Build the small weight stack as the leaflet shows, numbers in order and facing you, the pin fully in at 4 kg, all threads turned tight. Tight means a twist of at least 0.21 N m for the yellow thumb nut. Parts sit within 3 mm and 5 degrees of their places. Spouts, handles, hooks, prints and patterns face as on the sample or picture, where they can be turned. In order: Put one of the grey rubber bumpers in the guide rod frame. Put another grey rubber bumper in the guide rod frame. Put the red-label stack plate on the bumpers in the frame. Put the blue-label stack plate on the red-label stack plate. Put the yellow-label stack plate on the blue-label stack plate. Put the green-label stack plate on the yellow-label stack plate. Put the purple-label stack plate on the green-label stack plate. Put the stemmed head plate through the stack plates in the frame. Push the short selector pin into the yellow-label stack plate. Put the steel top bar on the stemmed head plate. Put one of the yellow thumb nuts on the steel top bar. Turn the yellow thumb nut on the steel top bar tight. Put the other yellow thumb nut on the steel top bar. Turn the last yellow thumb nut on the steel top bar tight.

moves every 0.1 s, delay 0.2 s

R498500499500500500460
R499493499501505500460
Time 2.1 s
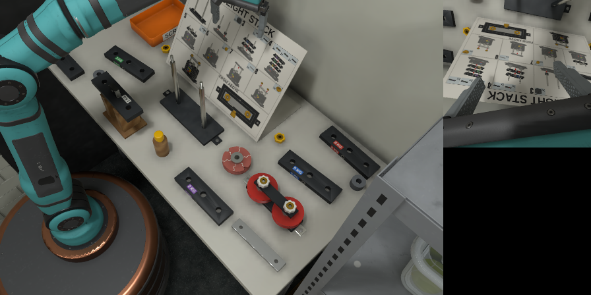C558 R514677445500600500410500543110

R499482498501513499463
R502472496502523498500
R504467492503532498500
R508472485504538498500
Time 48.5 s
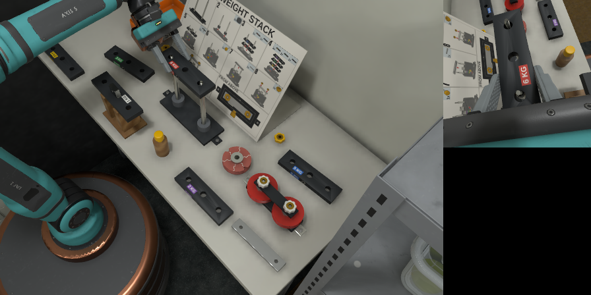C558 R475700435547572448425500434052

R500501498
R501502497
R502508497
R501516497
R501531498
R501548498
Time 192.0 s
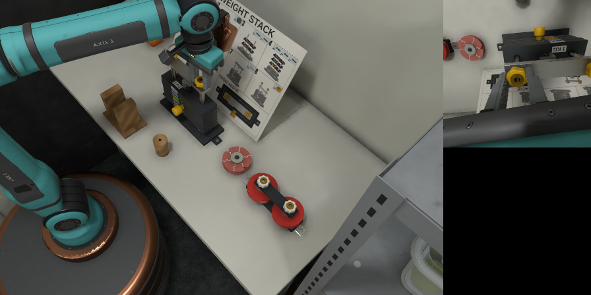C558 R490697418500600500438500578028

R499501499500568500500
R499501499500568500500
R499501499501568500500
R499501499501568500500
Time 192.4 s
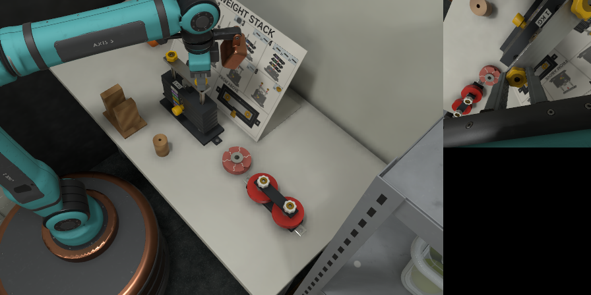C558 R490697418500600500512500599028

R499501499501568500500
R499501499501568500500
R499501499501568500500
R499501499501568500500
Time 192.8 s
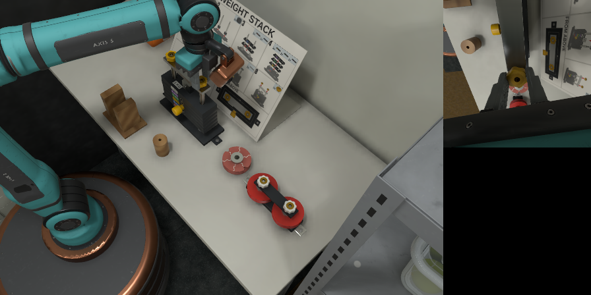C558 R490697418500600500580500561028

R499501499501568500500
R499501499501568500500
R499501499501568500500
R499501499500568500500
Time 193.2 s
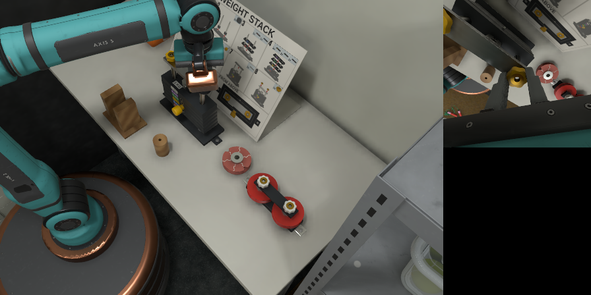C558 R490697418500600500599500486028

R499501499500562500500
R499501499500550500500
R499501499500534500500
hold
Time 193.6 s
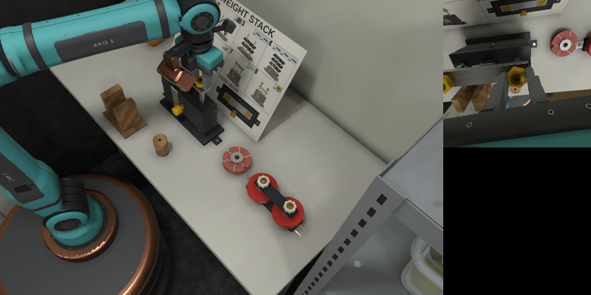C558 R490697418500600500564500423028

R499501499500507500500
hold
hold
hold
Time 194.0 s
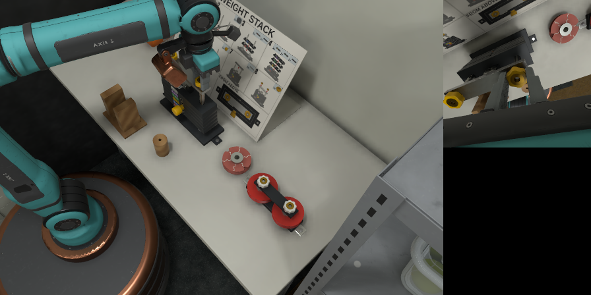C558 R490697418500600500551500414028

R499501499500500500515
hold
hold
hold
R499501500500492500500
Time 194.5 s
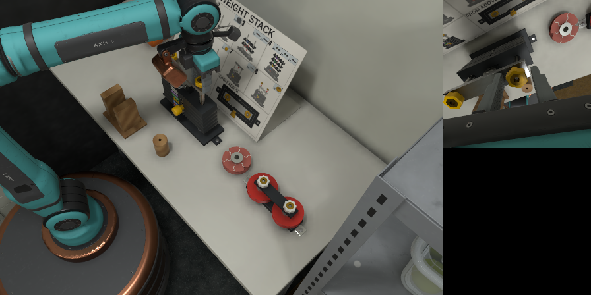C558 R491698418500600500551500414043

R499501500500478500500
R499500500500461500500
R498500499500446500500
R498500499501437499500
R498501499501433499500
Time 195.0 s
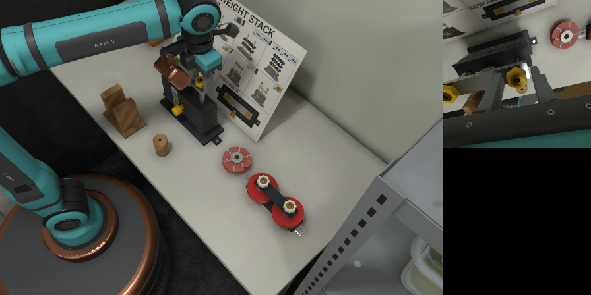C558 R491698418500600500573500431043

R499500500500432499500
R499500500500432499500
R499500500500432499500
R499501499500432500500
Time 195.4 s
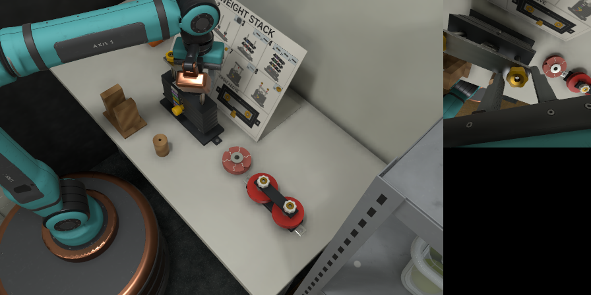C558 R490698418500600500600500502043

R499501499500432500500
R499501499500432499500
R499500499500432499500
R498500499500432499500
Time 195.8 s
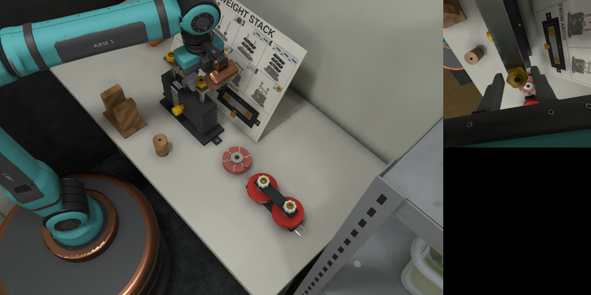C558 R491698418500600500569500573043

R499500499500431500500
R499501500500431500500
R499500500500432500500
R498500500501432499500
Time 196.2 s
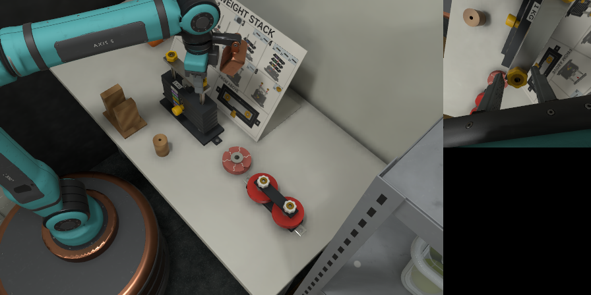C558 R490698418500600500495500600043

R498500499501432500500
R499500499501432500500
R499501499500432500500
R499501499500432499500
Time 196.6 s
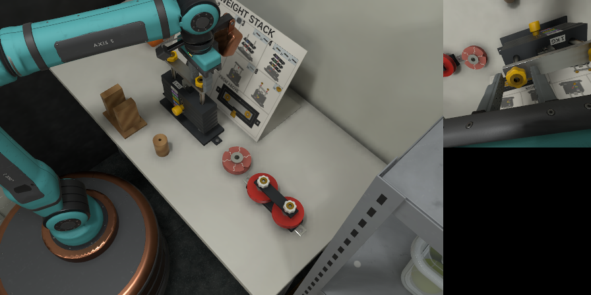C558 R490698418500600500425500566043

R499501499500431499500
R499500499500432500500
R499500500500432500500
R499500500500432500500
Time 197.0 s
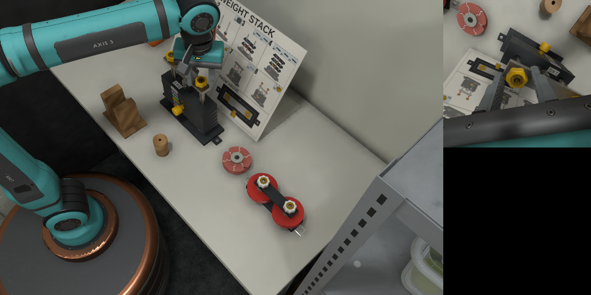C558 R490698418500600500400500492043

R499500500500438500500
R499500499500450500500
R499501499500466500500
hold
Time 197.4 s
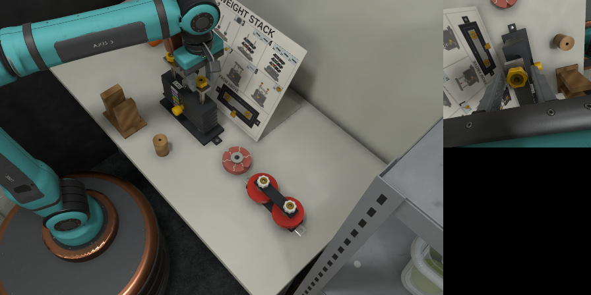C558 R490698418500600500433500425043

hold
hold
R499500500500500500478
hold
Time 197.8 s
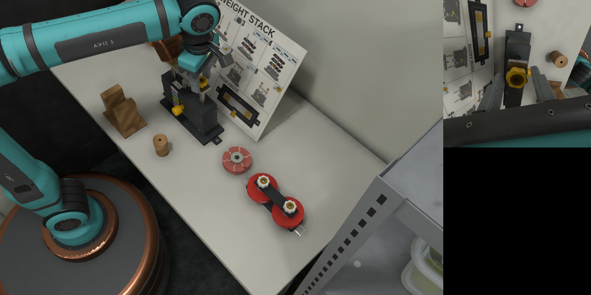C558 R490698418500600500451500413043

hold
hold
R499500499500508500500
R499500499500522500500
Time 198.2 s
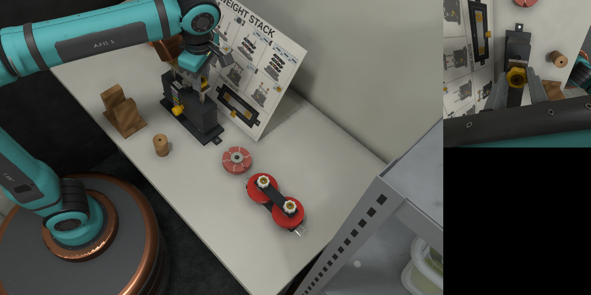C558 R490698418500600500451500413029

R499500499500539500500
R499500499500553500500
R499500499500562500500
R499500499500567500500
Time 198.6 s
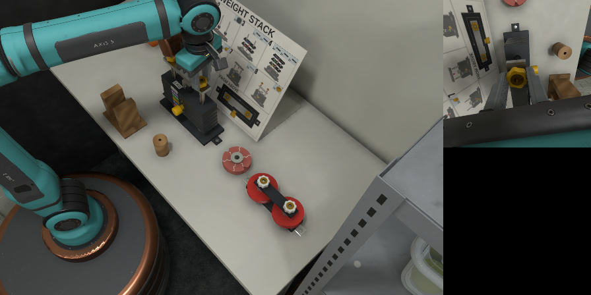C558 R490698418500600500423500436029

R499500499500568500500
R499500499500569500500
R499500499500568500500
R499500499500568500500
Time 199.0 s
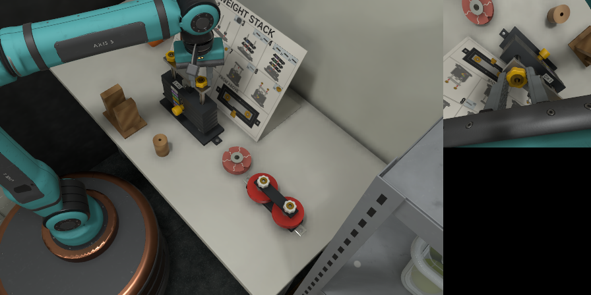C558 R490698418500600500400500509029

R499500499500568500500
R499500499500569501500
R499500499500569501500
R499501499500568500500
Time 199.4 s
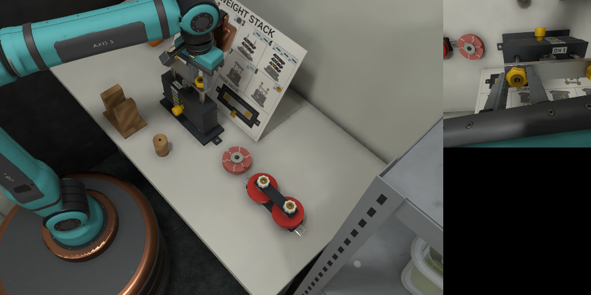C558 R490698418500600500437500577029

R499501499500568500500
R499501499500568500500
R499501499500569500500
R499501499500568500500
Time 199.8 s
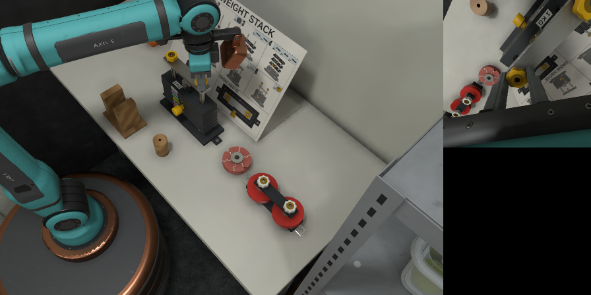C558 R490698418500600500511500599029

R499501499500568500500
R499501499500568500500
R499501499500569500500
R499501499500569500500
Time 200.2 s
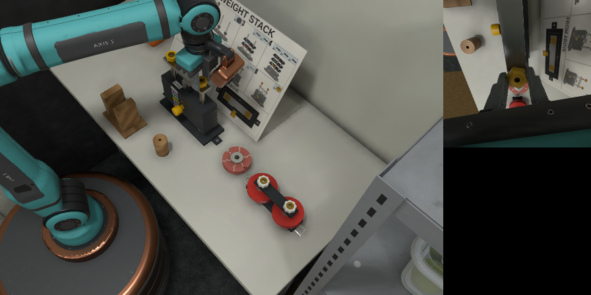C558 R490698418500600500579500561029

R499501499500568500500
R499501499500568500500
R499501499500568500500
R499501499500569500500
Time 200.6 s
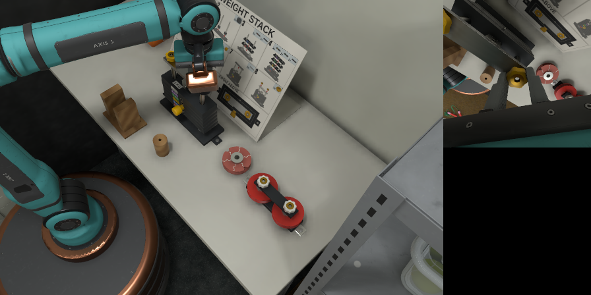C558 R490698418500600500599500486029

R499501499500562500500
R499501499500550500500
R499501499500533500500
R499501499500518500500
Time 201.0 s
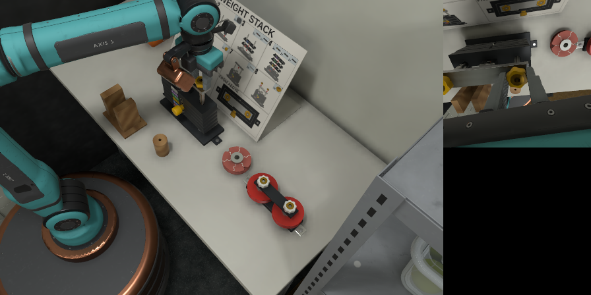C558 R490698418500600500564500423029

hold
hold
hold
R499500499500500500514
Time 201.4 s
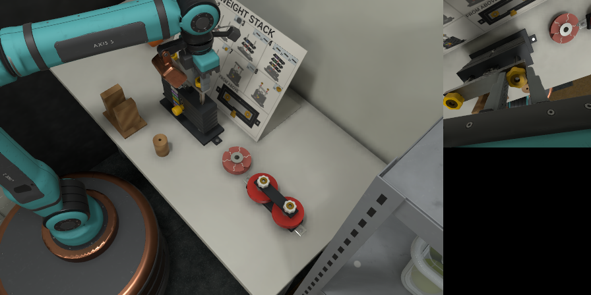C558 R490698418500600500551500414029

hold
hold
hold
R498501500500497500500
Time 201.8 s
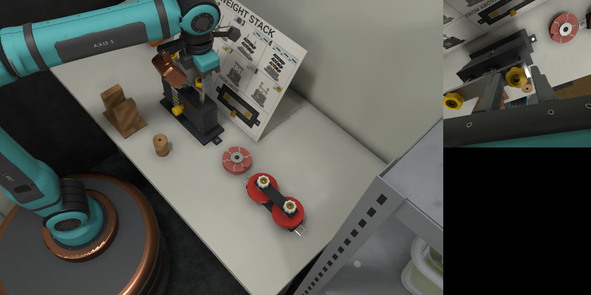C558 R491698418500600500551500414043

R498501500500485500500
R499501500500470500500
R499500499501453500500
R499500499501441500500
R499500499500435500500
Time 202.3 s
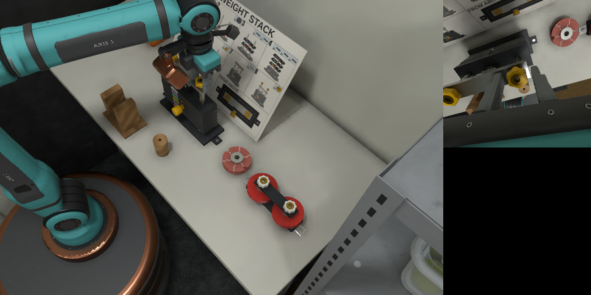C558 R490698418500600500567500426043

R499500500500432499500
R499501500500432499500
R498501499500432499500
R498500499500432499500
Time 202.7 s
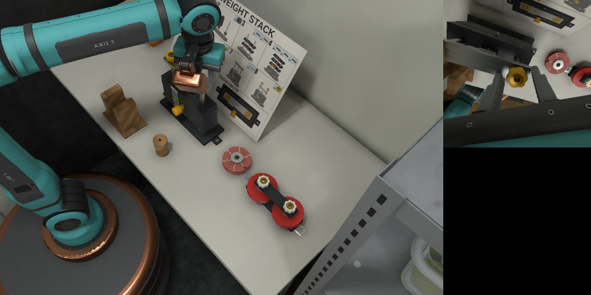C558 R491698418500600500600500492043

R499500499500432499500
R499500500500431500500
R499501499500432500500
R499501499500432500500
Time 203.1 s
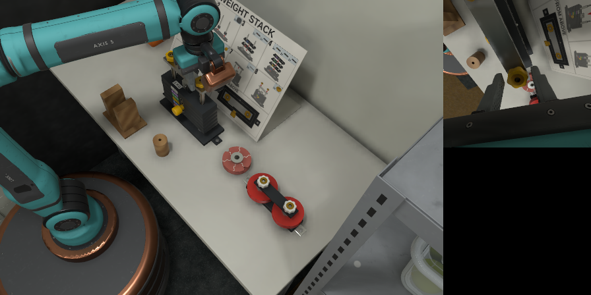C558 R490698418500600500575500566043

R499500499501432499500
R499500500501432499500
R498500500501432499500
R498501499500432500500
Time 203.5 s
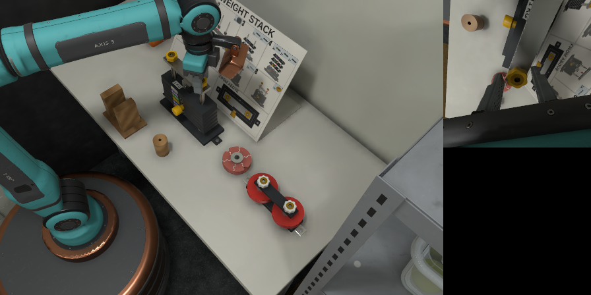C558 R491698418500600500506500600043

R499501499500431500500
R499500499500431500500
R499500500500432499500
R499500499500432499500
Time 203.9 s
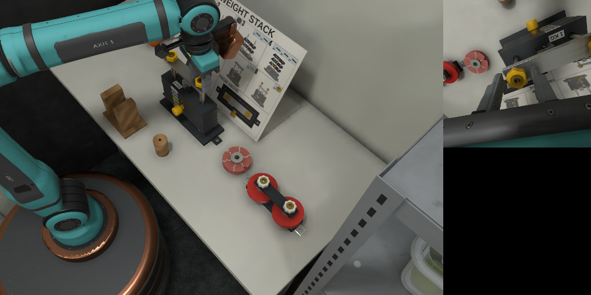C558 R490698418500600500432500573043

R499500499500432500500
R499501499500432500500
R499501500500432500500
R499501500500432500500
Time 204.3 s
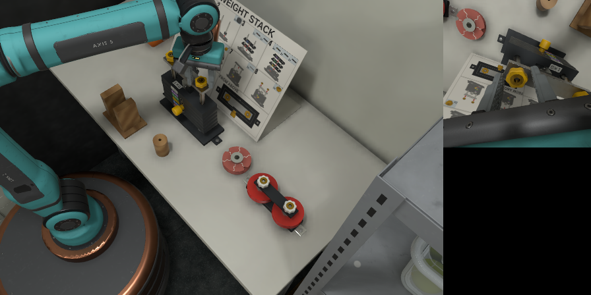C558 R490698418500600500400500503043

R499500500500433500500
R499500499500444500500
R499500499500457500500
R498500499500475500500
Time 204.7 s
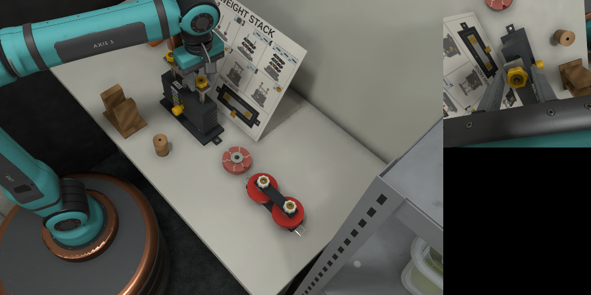C558 R491698418500600500428500431043

hold
hold
R499501499500500500478
hold
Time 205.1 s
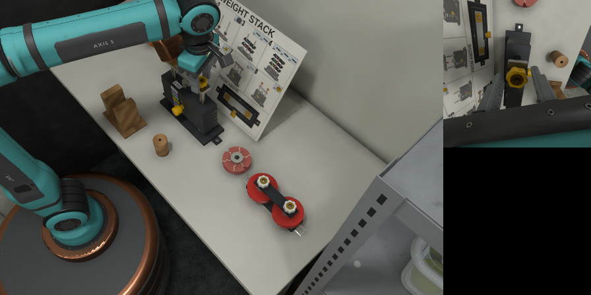C558 R490698418500600500452500413043

hold
hold
R499501499500503500500
R499501499500515500500
R499501499500530500500
